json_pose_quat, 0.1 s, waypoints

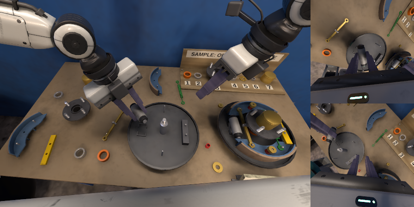R 399 -175 194, 14 29 -95, 55 -82 -17, 25. L 374 32 139, -4 -32 -94, 50 -82 26, 28. Base. Head -4 54. Camera 143 -5 506, 58 -4 -81, -7 -100 0
{"right": {"position": [0.399, -0.175, 0.194], "rotation": [0.121, -0.946, -0.278, -0.110], "gripper": 0.025}, "left": {"position": [0.374, 0.032, 0.139], "rotation": [0.154, 0.953, 0.255, -0.063], "gripper": 0.028}, "base": [0.000, 0.000, 0.000], "head": [-0.074, 0.947]}

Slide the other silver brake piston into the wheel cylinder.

{"right": {"position": [0.404, -0.223, 0.170], "rotation": [0.054, -0.912, -0.402, -0.068]}, "left": {"position": [0.365, 0.030, 0.121], "rotation": [0.099, 0.987, 0.127, -0.028], "gripper": 0.000}, "head": [-0.083, 0.945]}
